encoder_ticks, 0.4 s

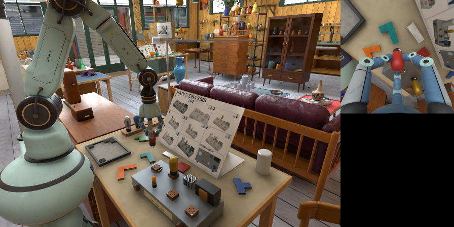R joints 22 16 127 3 34 42, 349 -139 149, -1 0 -100, 41 -91 -1, 24, tips 0 -20 146, 18 10 146, -17 10 146. Torso joints 319. Base. Camera -58 -817 565, 56 74 -38, 78 -62 -5
2294,2229,3488,2077,2440,2527,24,0,-20,146,18,10,146,-17,10,146,319,0,0,2048

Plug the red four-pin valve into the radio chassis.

2434,2227,3483,2078,2453,2944,10,0,4,133,-12,-7,126,10,-6,126,319,0,0,2048
